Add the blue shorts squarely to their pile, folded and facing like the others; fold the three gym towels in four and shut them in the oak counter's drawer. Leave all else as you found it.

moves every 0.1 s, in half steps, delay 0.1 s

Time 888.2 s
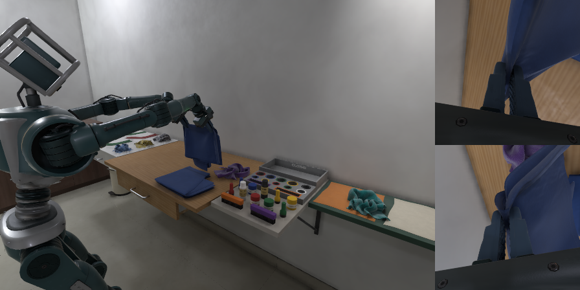C517 R493575552541578547449563441007e446536455 L456574585541578547448562441007e359538545

R518506517507502493500 L515506518507500493500
R511504510505500495500 L508502513
hold
L500496500502500500500
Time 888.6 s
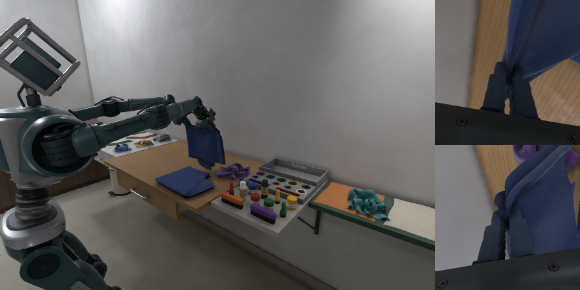C517 R496576555544574550451567444007e444539458 L458576588544575549451566444007e361540543

hold
hold
hold
hold
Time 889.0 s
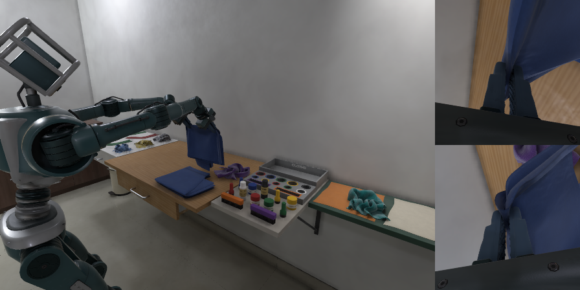C517 R496576555544574550451567444007e444539458 L459576588544575550450566444007e361540543

R500498500
hold
hold
hold
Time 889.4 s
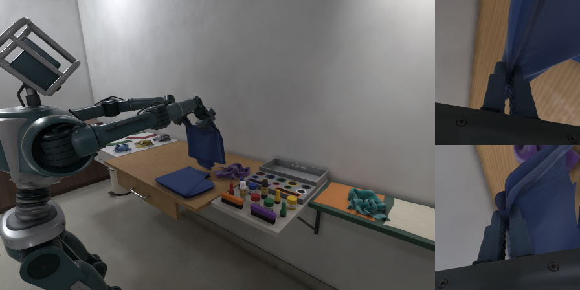C517 R496576555544574550451567444007e444538458 L458575588544575550450566444007e361540543

hold
hold
hold
hold
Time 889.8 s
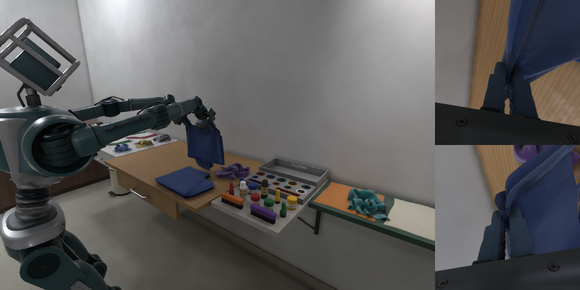C517 R496576555544574550451567444007e444539458 L458575588544575550450566444007e361540543

hold
hold
hold
hold
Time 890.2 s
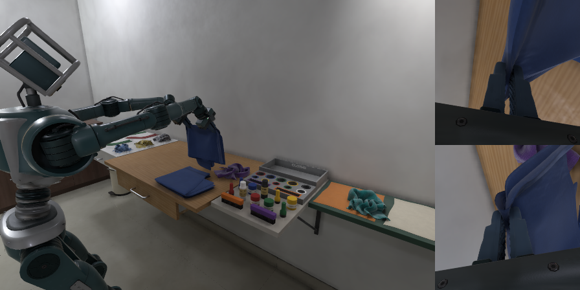C517 R496576555544574550451567444007e444539458 L458575588544575550450566444007e361540543

hold
hold
hold
hold
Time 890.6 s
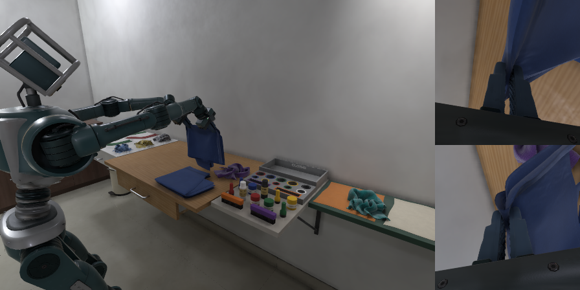C517 R496576555544574550451567444007e444539458 L458575588544575550450566444007e361540543

hold
hold
hold
hold
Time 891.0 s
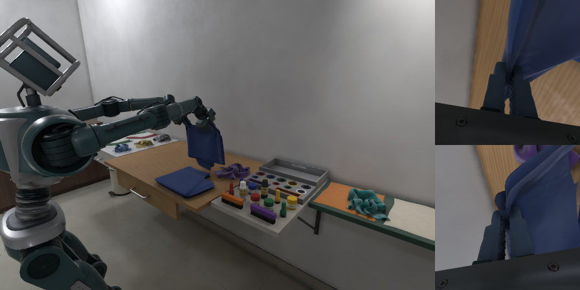C517 R496576555544574550451567444007e444539458 L458575588544575550450566444007e361540543

hold
hold
hold
hold
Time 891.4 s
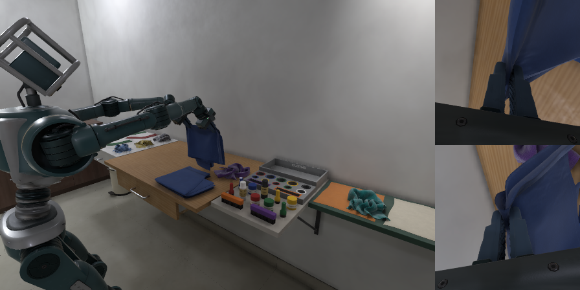C517 R496576555544574550451567444007e444539458 L458575588544575550450566444007e361540543

hold
hold
hold
hold
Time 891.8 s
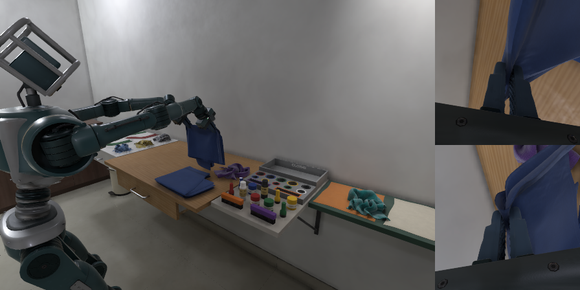C517 R496576555544574550451567444007e444539458 L458575588544575550450566444007e361540543

hold
hold
hold
hold
R493508491 L491508493
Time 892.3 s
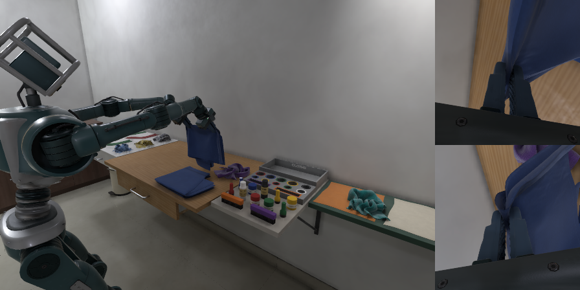C517 R496576555544574550451567444007e444539458 L458575588544575550450566444007e361540543

R486516484500500502500 L484518484500500500500
R485520480 L481522481
R485520480498500502500 L482522483500500502500
R485522480 L482524483498500502500
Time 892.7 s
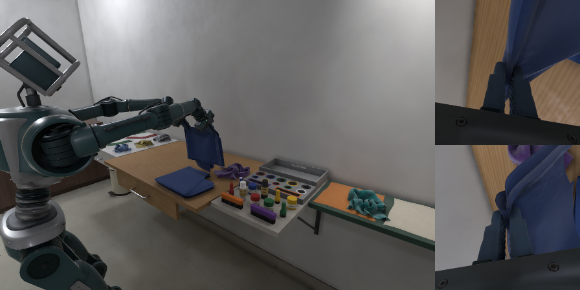C517 R494578552543575550450566444007e448538453 L456578585544575550450566444007e357540547

R487524482498502502500 L484524484
R488524484 L486524486
R488526484 L486526488500500502500
R490528486 L488530488
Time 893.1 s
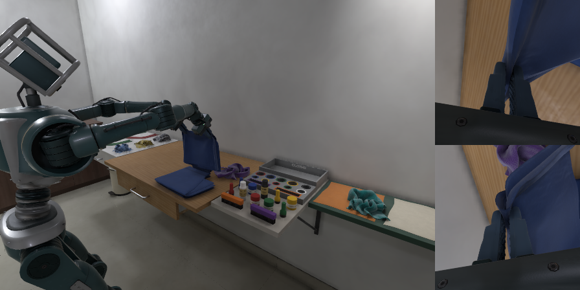C517 R491583549543576549450565443007e451538449 L453583582544576549450565443007e353541550

R492532487 L490532488
R494532489e505500491 L489534490
R493532491 L489534492
R492530489 L489530492
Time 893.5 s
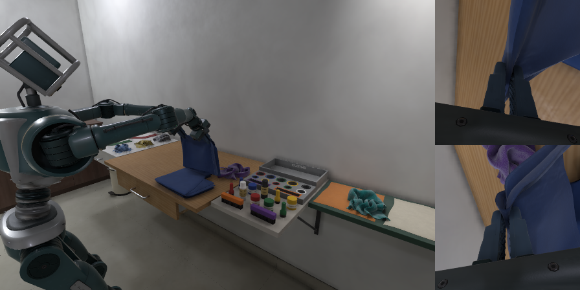C517 R488590546543576549449565443007e453538446 L451590579543576548450565443007e351543551

R492530487 L492528489
R492526487 L490528486
R488524484 L486526488
R487522482498500500500 L484522486
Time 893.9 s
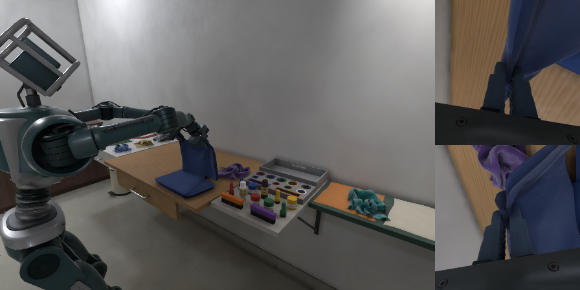C517 R486596544543576549449565443007e454540444 L449596577543576549450565443007e350546553

R487518482 L483518481
R485518480 L481518481
R483516477 L481518481e489498506
R481514477500500500500 L479516479e489496506
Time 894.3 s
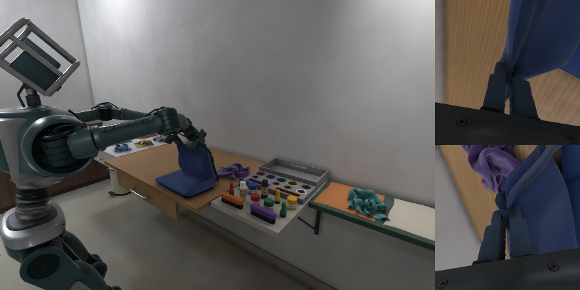C517 R483601540543576548449565443007e456540441 L445600573543576549450565443007e347547554

R483510477 L481512479
R488506484 L486508486
hold
hold
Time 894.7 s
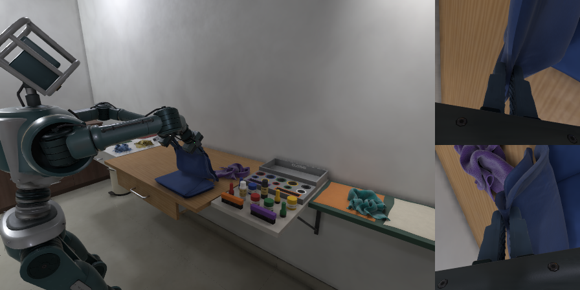C517 R479603536543576549449565443007e458539438 L442603569544576549450565443007e345547556

hold
hold
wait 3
R493508491 L491510493
R487518482 L484520484500498502500
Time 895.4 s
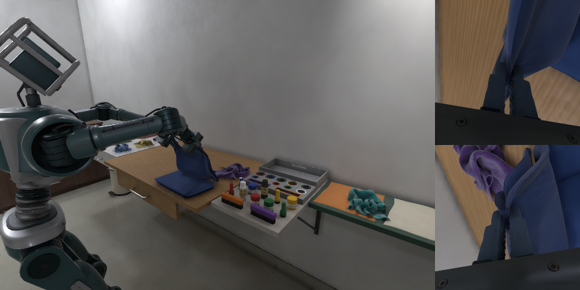C517 R479603536543576548449564443007e458539438 L441603569543576548450565443007e345547556

R483524477 L481524479
R483522477e508514485 L481522479
R483522477e511524481 L481522479
R483524477e511526481 L481522479500500502500
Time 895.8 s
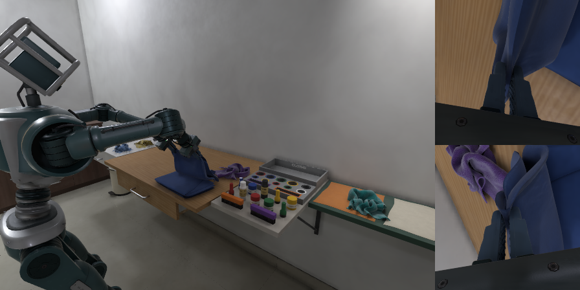C517 R476607532543576549449565443007e459541435 L438607565543576548450565442007e343548557

R483524477e508524485 L481524479
R483524477e509530483 L481526481
R485524480e509536481 L481526481
R485524480e507542481 L481524479e498502502
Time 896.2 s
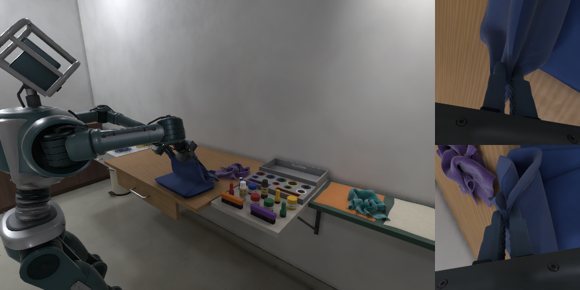C517 R472612527543576549449565443007e461547431 L434613561542577548449564442007e342550557

R483524477e505542482 L481524481e497508504
R483526477e505540479 L481524481
R483528477e503544480 L479526479
R483528477e501546480 L479528479
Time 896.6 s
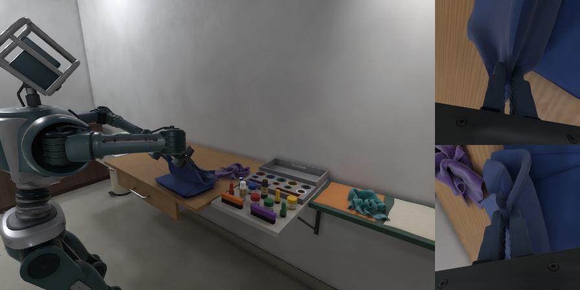C517 R468618523543576549450565443007e463555427 L430618556542577548449564442007e341552558

R483526475e499544482 L481528477
R481528475e499542478 L479528477
R483528477e497544479 L479528479
R483526479e495542481 L481526481
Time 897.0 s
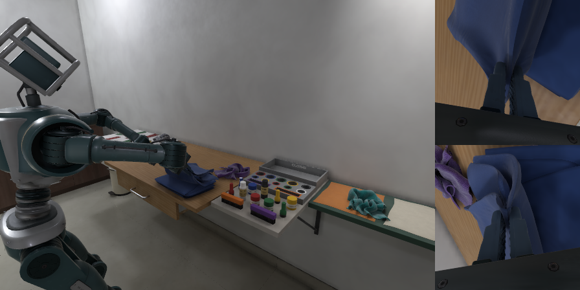C517 R464624518543576549450565443007e463564422 L426624551542577548449564442007e340556558

R485526480e494534485 L483526481
R487526482e494530487 L485526482
R488524484e494528487 L486524486
R490520486e494526489 L488520488
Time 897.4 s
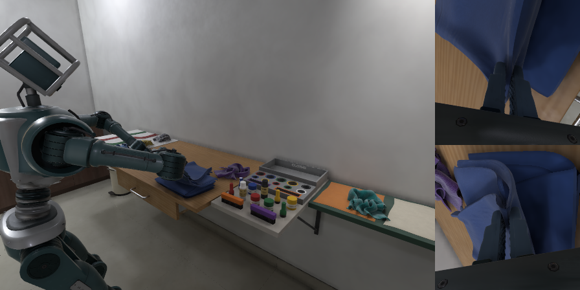C517 R461628514543576549450565443007e462572418 L423629548542577548449564442007e340559558

R494520489 L489520490
R495518491 L491518493
R495516491 L493516493
R495516491e495518493 L493516493
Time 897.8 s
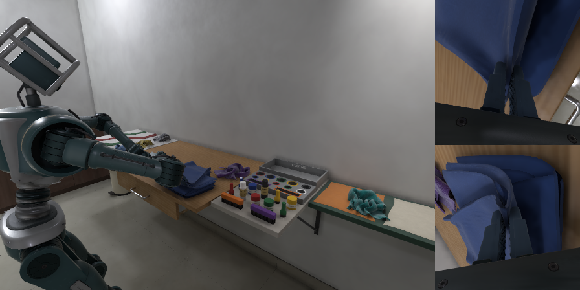C517 R458633512543576549450565443007e461576416 L421633545542577548450564442007e340561557

R495516493e493524493 L493516493
R497514493e493522493 L493514495
R499514496e495514495 L494512497
R499512496 L496512497
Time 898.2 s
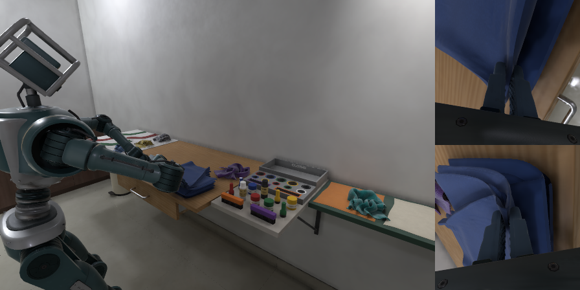C517 R457636511543576549450565443007e460580415 L419636544542577548450564442007e340563557

hold
R500504500498500502500
R502502500
hold
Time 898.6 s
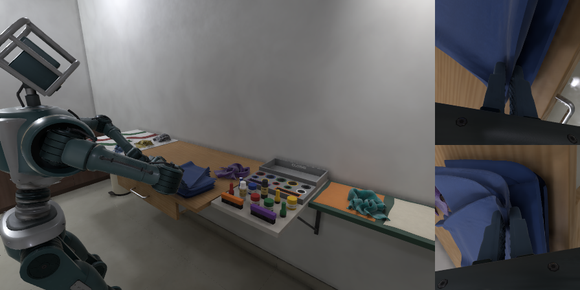C517 R457637510543576549450565443007e459581415 L419637543543576549450565442007e340564557

hold
R499498496 L498506502
R495494491 L496504499
R495494491500502500500 L496502499499500504500
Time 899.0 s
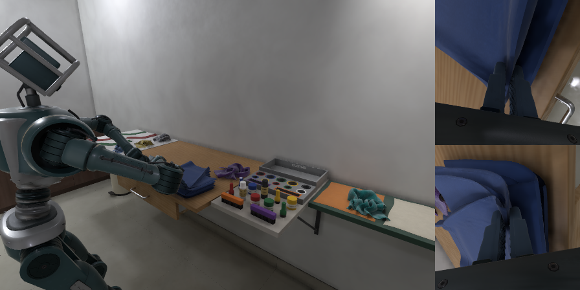C517 R456637510542577548449564442007e459581415 L419637543543576549450565442007e340564557

R497494493500502500505 L496502499499500504505
R499496496 L498500500
R498496498498500500517 L498500500500500500517
R500496498 L498500500
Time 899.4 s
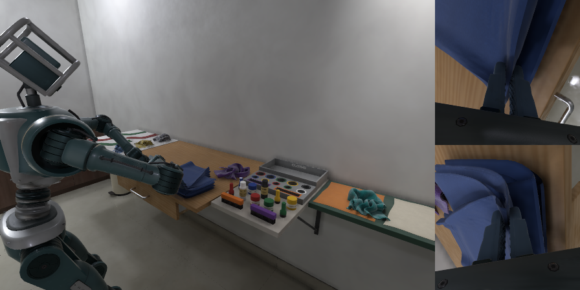C517 R456636509542577548449564443007e459581414 L419637543542577548449564443007e340563557

L498500500
L498500500500500502500
L500500500
hold
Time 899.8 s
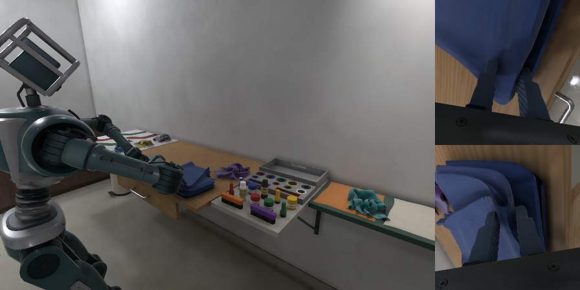C517 R456636508542577548449564442024e460581414 L418636543542577548449564443024e339563557

hold
hold
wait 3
R496500497 L498500498498500500500
R495500493 L495498493498500502500
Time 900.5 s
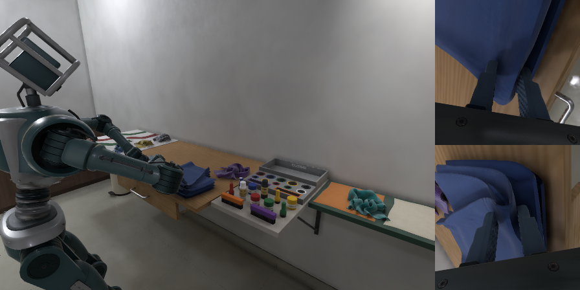C517 R456636509542577548449564442024e460581414 L418636543542577548449564442024e339563557

R492500489498502502500 L492498489498500502500
R488498486 L488498486498500502500
R483496481498500502500 L484498484498500502500
R483496479498500502500 L483496481498500502500
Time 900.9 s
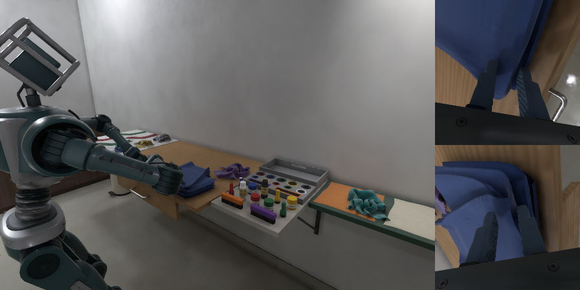C517 R453635506542578547448563442024e460581413 L416636541541578547448562441024e339563557

R483496479498500502500 L483494479498500502500
R483494481498500502500 L483494481
R484494484498500502500 L484494484498500502500
R488494486497500504500 L486494484497500504500
